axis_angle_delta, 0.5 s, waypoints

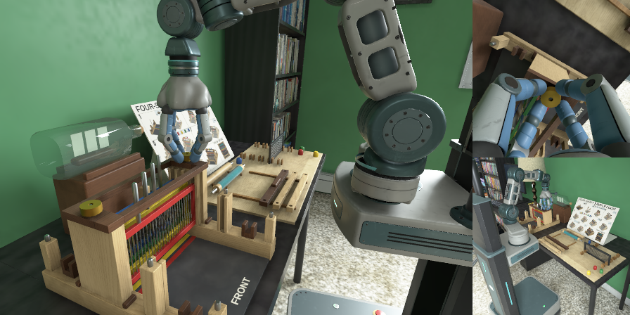R 504 165 203, 0 1 -100, -91 41 1, 24, tips 0 -22 158, 21 0 158, 0 21 158, -22 0 159. Base. Camera 268 679 388, 23 -92 -33, -97 -25 2

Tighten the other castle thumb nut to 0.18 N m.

position: 0.0 0.0 0.2; rotation: 0.11 -0.36 0.92 0.2; gripper: 0.5; thumb: 0.0 2.5 -1.7; index: -3.8 0.0 -2.8; middle: 0.0 -3.9 -2.9; ring: 4.0 0.0 -3.0
base: 0.0 0.0 0.0
